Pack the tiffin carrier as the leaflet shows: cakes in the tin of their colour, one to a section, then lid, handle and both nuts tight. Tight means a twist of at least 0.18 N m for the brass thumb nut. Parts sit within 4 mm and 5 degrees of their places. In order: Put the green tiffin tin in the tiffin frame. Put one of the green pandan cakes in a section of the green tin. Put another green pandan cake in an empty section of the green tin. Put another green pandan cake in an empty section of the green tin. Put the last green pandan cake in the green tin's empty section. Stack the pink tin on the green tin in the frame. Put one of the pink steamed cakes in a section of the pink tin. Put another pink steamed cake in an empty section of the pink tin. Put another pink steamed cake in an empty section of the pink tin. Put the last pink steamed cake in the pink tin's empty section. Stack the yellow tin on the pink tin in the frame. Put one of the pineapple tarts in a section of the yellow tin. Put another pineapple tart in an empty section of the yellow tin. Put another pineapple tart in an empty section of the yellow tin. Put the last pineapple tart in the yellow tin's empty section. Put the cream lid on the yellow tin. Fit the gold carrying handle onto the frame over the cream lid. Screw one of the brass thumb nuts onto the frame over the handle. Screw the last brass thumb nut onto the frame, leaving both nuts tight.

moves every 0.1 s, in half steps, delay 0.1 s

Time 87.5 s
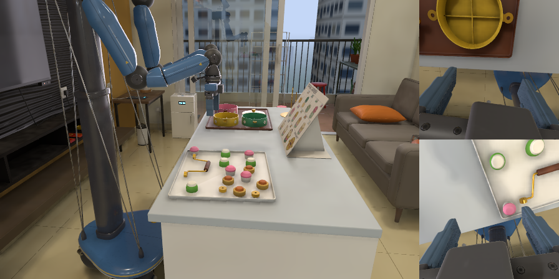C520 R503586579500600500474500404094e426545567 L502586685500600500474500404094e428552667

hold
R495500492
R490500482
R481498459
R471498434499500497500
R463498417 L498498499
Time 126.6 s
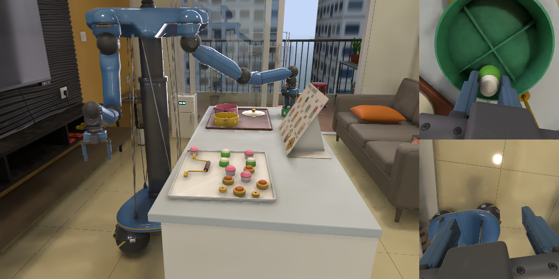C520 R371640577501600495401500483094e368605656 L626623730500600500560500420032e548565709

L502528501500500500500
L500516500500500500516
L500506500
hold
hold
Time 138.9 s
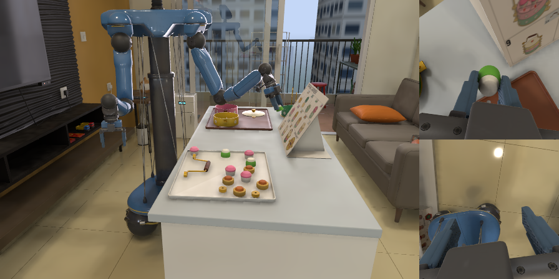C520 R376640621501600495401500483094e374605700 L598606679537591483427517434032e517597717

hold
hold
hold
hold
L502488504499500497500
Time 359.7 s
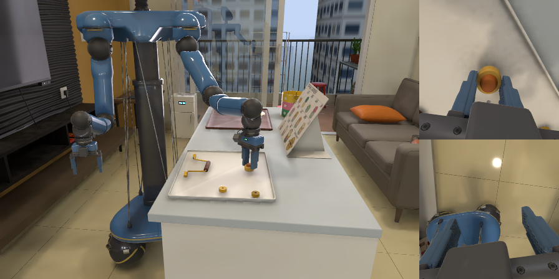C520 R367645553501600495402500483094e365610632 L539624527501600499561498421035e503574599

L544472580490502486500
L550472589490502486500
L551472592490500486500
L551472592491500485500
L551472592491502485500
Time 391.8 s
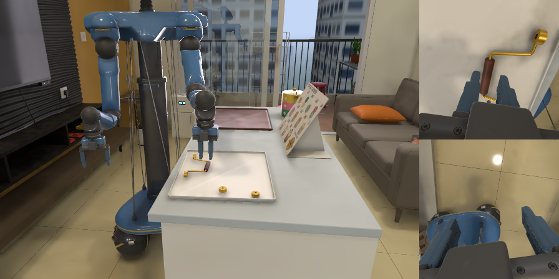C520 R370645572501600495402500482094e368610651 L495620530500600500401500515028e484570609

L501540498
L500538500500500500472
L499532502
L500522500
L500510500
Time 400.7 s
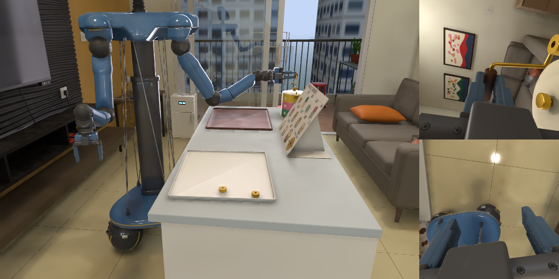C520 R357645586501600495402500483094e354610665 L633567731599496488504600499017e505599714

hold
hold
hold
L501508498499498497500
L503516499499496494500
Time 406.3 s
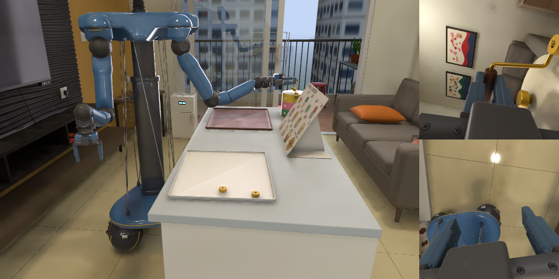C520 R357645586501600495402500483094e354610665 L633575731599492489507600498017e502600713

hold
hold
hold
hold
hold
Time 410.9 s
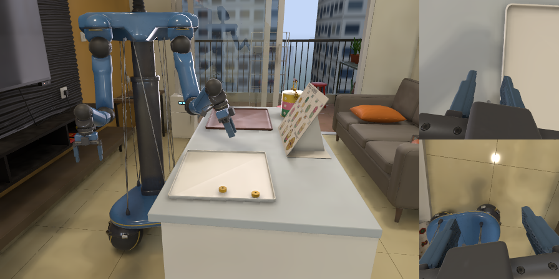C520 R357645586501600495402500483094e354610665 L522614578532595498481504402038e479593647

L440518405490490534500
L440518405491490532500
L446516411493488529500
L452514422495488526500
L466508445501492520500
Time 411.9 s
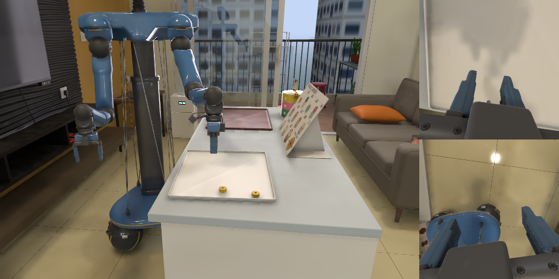C520 R357645586501600495402500483094e354610665 L503619550500600500495500400038e481571626

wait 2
B501500500
B504500500
B508499500
B512499500
B516499500
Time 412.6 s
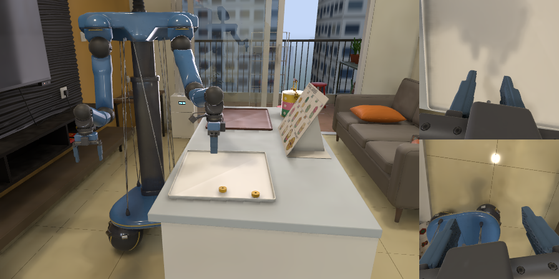C520 R357644584501600495402500483094e355610662 L503619548500600500495500400038e482571623

B520498500
B523498500
B526498500
B529498499
B531497499
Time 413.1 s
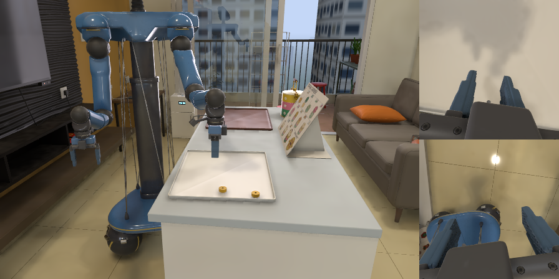C520 R358645572501600495402500483094e356610649 L505619536500600500494500400038e483571610

B533497500
B534497500
B535498499
B535498499
B535497500
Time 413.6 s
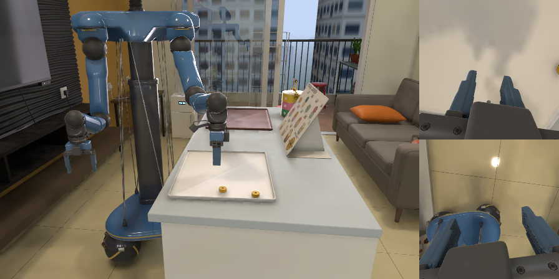C520 R359645553501600495401500483094e358610630 L506619517500600500494500400038e485571591

B533497500
B533497500
B531498500
B528498500
B526498499
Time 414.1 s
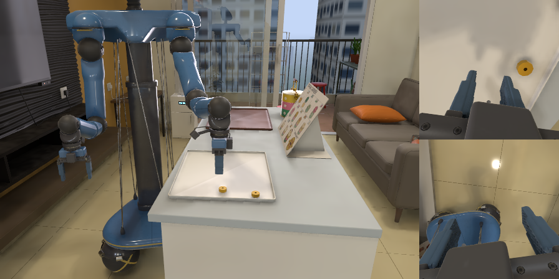C520 R361645535501600495401500483094e359610613 L508620499500600500494500400038e486571574

B523498500
B519498500
B515499500
B512499500
B508499500
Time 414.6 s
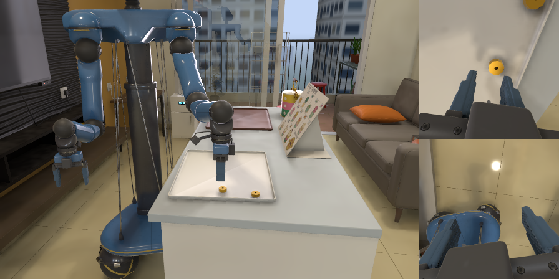C520 R362645524501600495401500483094e360610603 L508620488500600500494500400038e487571564

hold
hold
hold
hold
hold
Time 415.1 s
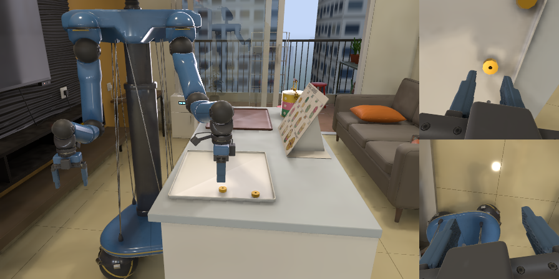C520 R362645523501600495401500483094e360610602 L508619487500600500494500400038e487571563

hold
hold
hold
hold
hold
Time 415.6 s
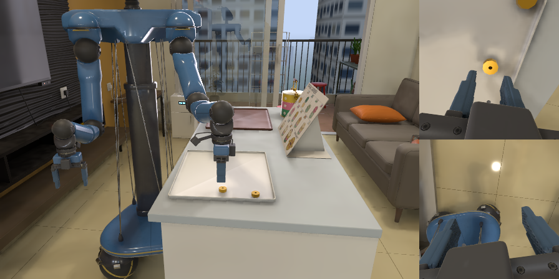C520 R362645523501600495401500483094e360610602 L508619486500600500494500400038e487571563

hold
L504508498
L507520497
L506534499
L504542500
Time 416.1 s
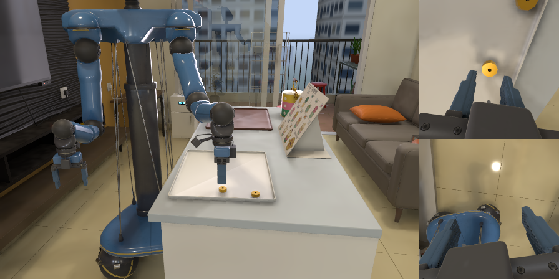C520 R362645523501600495401500483094e360610602 L509622486500600500494500400038e487571563

L503538499
L502526501
L500512500
hold
hold
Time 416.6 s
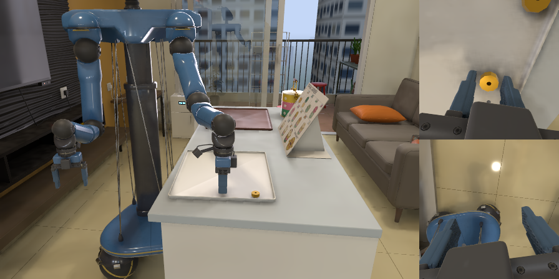C520 R362645523501600495401500483094e360610602 L510630486500600500494500400038e487571563

L499500502500498500462
hold
L500498500500500500500
L500498500
hold
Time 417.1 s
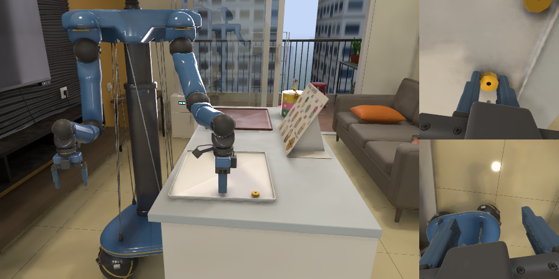C520 R362645523501600495401500483094e360610602 L510630486500600500495500400027e487571563

hold
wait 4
L502488501
L505478508
L515478521497492498500
L525484539492482497500
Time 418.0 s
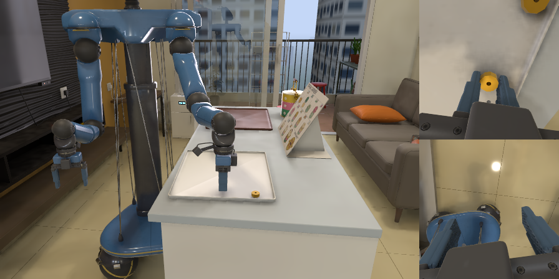C520 R362645523501600495401500483094e360610602 L510627487500600499495500400027e488574565

L536486559489474495500
L545486571487470494500
L549484576487468494500
L549484576487466494500
L547484575487466494500
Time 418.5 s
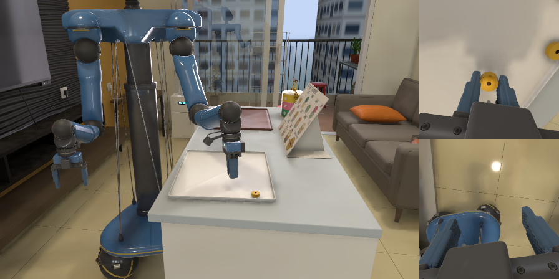C520 R362645523501600495401500483094e360610602 L522623504506599488521487403027e489591583

L547484575487468494500
L549484576487468494500
L549484576487466494500
L549484576487466494500
L549484576487468494500
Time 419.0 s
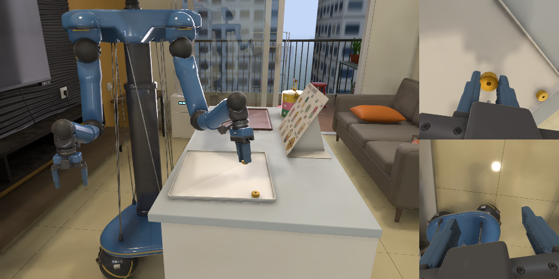C520 R362645523501600495401500483094e360610602 L536618525517596478549473417027e489601599

L549484576487468494500
L549484576487468494500
L549484576487468494500
L550482577485468493500
L550482577485468493500
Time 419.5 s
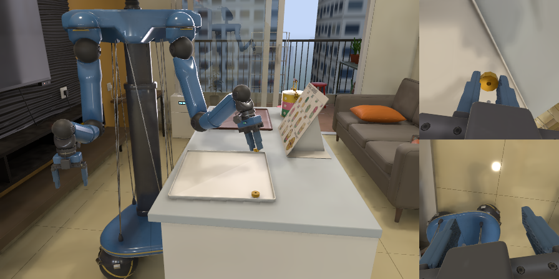C520 R362645523501600495401500483094e360610602 L550614545529592473570460440027e488606612

L549482579487466494500
L548484578487466494500
L548482578487468494500
L549482579487468494500
L549482576488468492500
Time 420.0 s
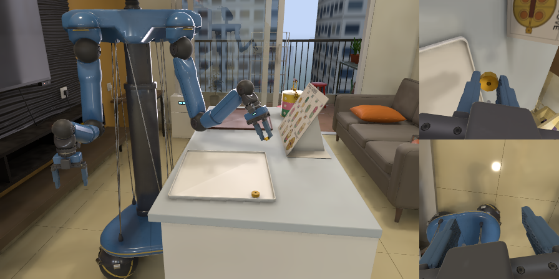C520 R362645523501600495401500483094e360610602 L564609567542586472582450470027e488608621

L544484573488470492500
L541486566489472495500
L531490548492480497500
L518492528495488497500
L507496514
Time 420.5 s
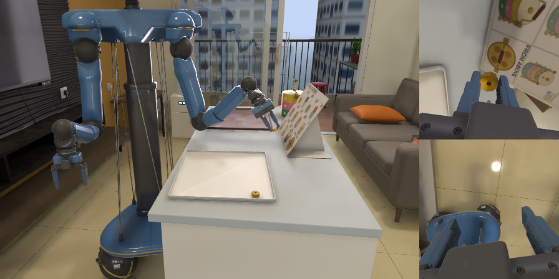C520 R362645523501600495401500483094e360610602 L575606583552581474583445495027e488608625

hold
hold
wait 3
L501500498
hold
hold
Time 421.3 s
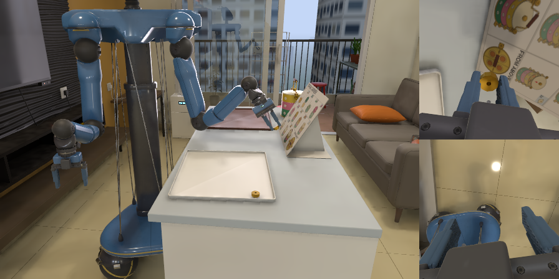C520 R362645523501600495401500483094e360610602 L575606584553581475583445497027e488608625

hold
B496501500
B485505500
B471510501
B459514501
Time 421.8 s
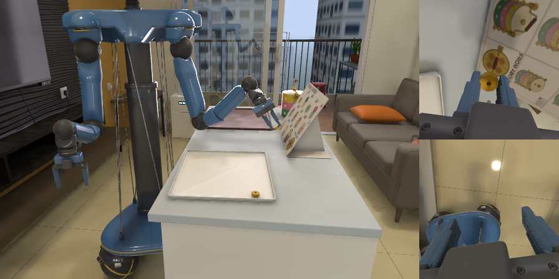C520 R363646528501600496401500483094e361610608 L576606589553581476583444496027e489608632

B452516502
B453516502
B460514501
B473509500
B488504500
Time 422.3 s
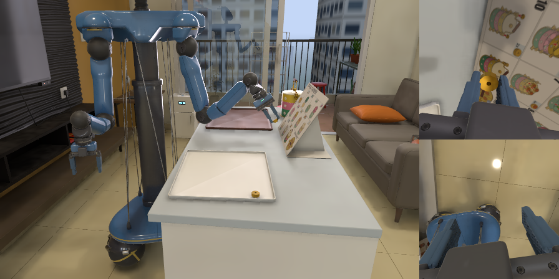C520 R367644554501600494402500482094e365610632 L580605616553581474583445497027e493608656

hold
hold
L499500497500498500500
hold
hold
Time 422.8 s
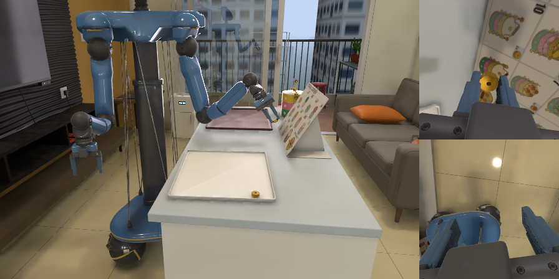C520 R367645553501600495402500482094e365610632 L580606615553581475583445498027e493608656

hold
hold
hold
L505496510498496499500
L513492525497490501500
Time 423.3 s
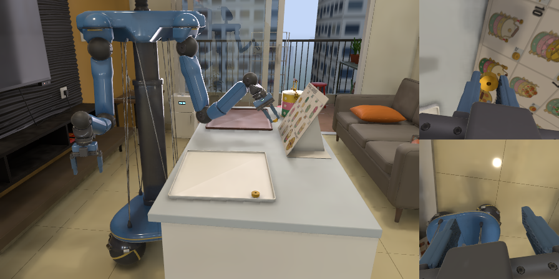C520 R367645553501600495402500482094e365610632 L581605616554581476583444499027e493608656

L523488546495484504500
L533484564496478507500
L540480575495472508500
L541478581494468510500
L543476585494468510500
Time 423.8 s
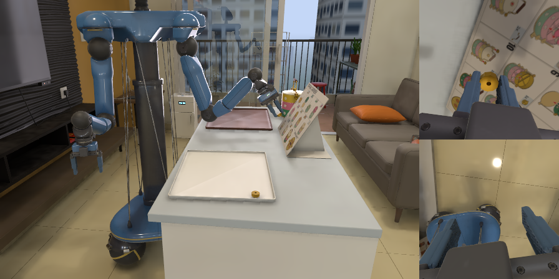C520 R367645553501600495402500482094e365610632 L590601633553583483584451521027e502606658

L542476586495468508500
L542478586496468507500
L543476585494468506500
L543476585494470506500
L543476585494470506500
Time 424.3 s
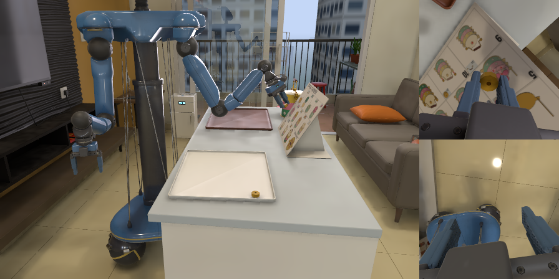C520 R367645553501600495402500482094e365610632 L603595657550586493578459548027e516600664

L543476585494468506500
L542476584493468507500
L542478584493468507500
L542478584495468508500
L540476585494470510500
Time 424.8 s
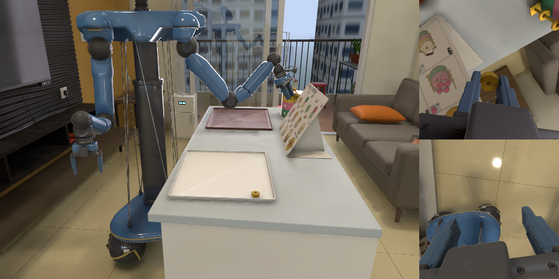C520 R367645553501600495402500482094e365610632 L615589680544590502562468572026e530589672

L539476584492470512500
L538478579493470515500
L535480572494472517500
L531480567492474521500
L528482563491474525500
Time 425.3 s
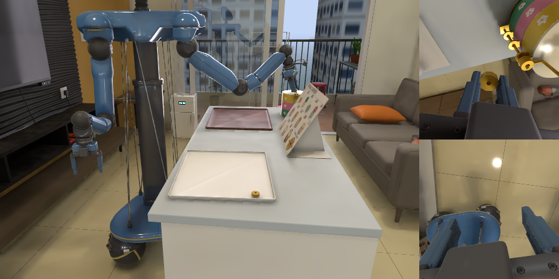C520 R367645553501600495402500482094e365610632 L625584700527596505544483588026e544571683

L524482558491476525500
L520484553491480525500
L516488539491486525500
L508490524492490523500
L502494511498494515500
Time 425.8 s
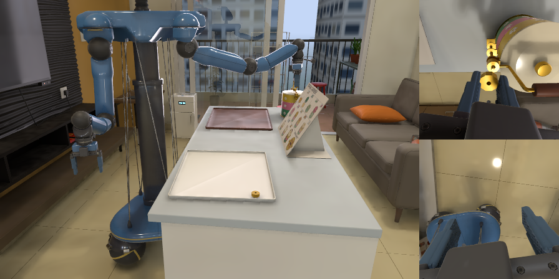C520 R367645553501600495402500482094e365610632 L631580713502600500530500595026e556543691

L501496503
hold
hold
L500510500
L502518501
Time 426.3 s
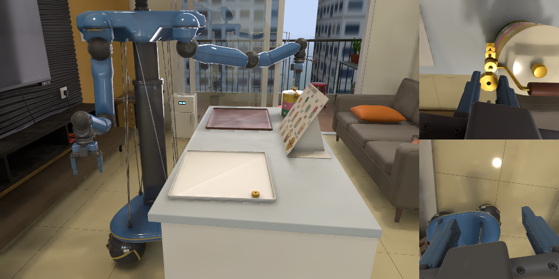C520 R367645553501600495402500482094e365610632 L631581713500600500530500596026e556540691

L502526501
L502528501
L502524501
L502516501
L499508502
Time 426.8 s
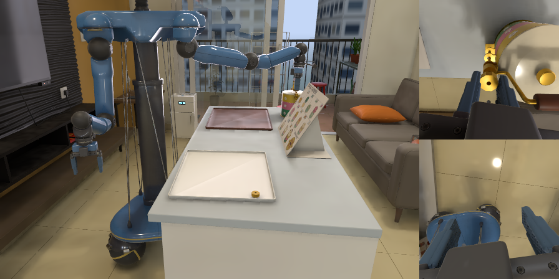C520 R367645553501600495402500482094e365610632 L631587714500600500530500596026e556542691

hold
hold
L498500499
hold
hold
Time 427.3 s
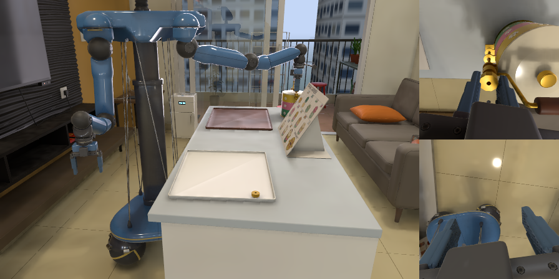C520 R367645553501600495402500482094e365610632 L631588714500600500530500596026e556543691

L500500500
L500504500
L500506500
L500506500
hold
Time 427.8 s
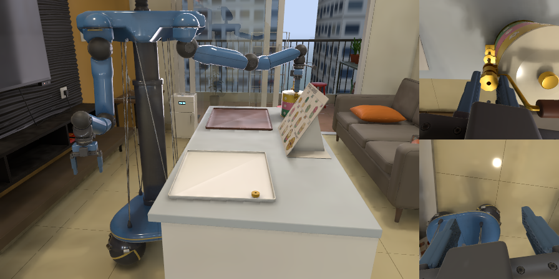C520 R367645553501600495402500482094e365610632 L631589714500600500530500595026e556543691

hold
L500502500500546500500
L500502500500592500500
L500502500500606500500
L500502500498608499500
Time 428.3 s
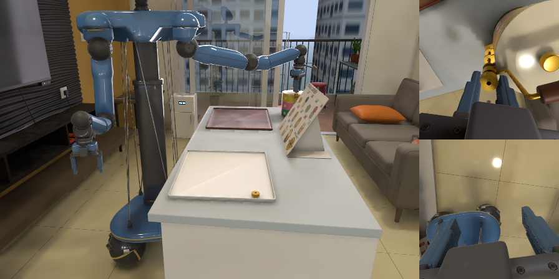C520 R367645553501600495402500482094e365610632 L631589713500600500575500567026e555543691

L500502500498608499500
L500502500500608500500
L500502500500608500500
L500502500500608500500
L499502502500608500500
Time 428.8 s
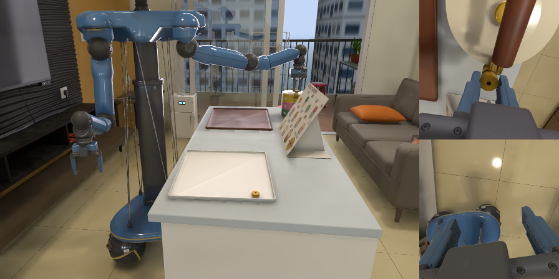C520 R367645553501600495402500482094e365610632 L631589713500600500596500471026e555543691

L499502502500608500500
L499502502500608500500
L500502500500608500500
L500502500500608500500
L500502500498608499500
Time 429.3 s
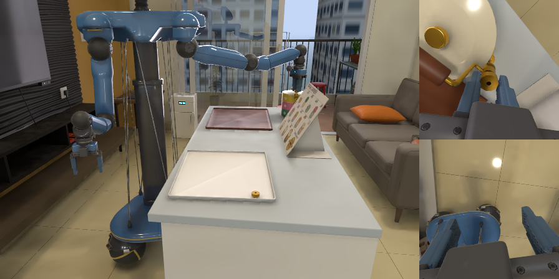C520 R367645553501600495402500482094e365610632 L631589714500600500525500403026e555543691

L500502500498608499500
L501502503500608500500
L502502501500608500500
L502502501500608500500
L502502501500608500500
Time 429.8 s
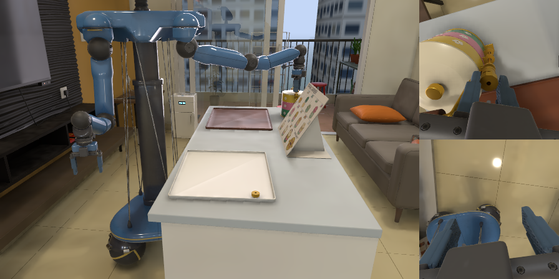C520 R367645553501600495402500482094e365610632 L631589714500600500430500429026e555543691

L500502500500608500500
L500502500500608500500
L500502500500600500500
L500502500500562500500
L500502500500522500500
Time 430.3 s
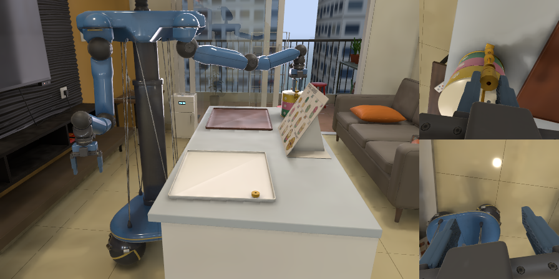C520 R367645553501600495402500482094e365610632 L631589714500600500400500508026e555543691

hold
hold
L500502500500500500510
L500502500500500500504
L500500500
L500484496
